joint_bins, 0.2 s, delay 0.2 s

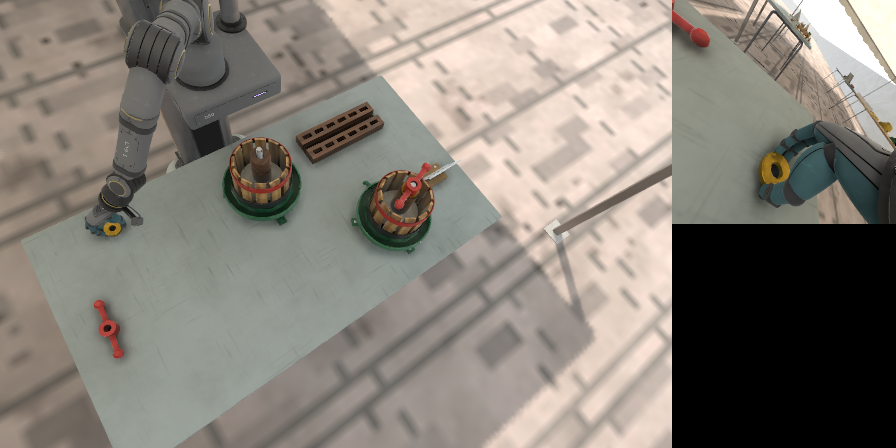R joints 30 56 -24 105 -74 14 136, 279 -406 772, 0 -1 -100, -26 -97 1, 38, tips 12 11 105, 20 62 106, 5 63 105. Torso joints 579. Base. Camera 856 -231 1775, -25 32 -92, 56 82 13

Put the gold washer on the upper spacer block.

118 100 131 151 130 135 115 65 128 125 128 128 128 128 128 128 128 128 128 128 128
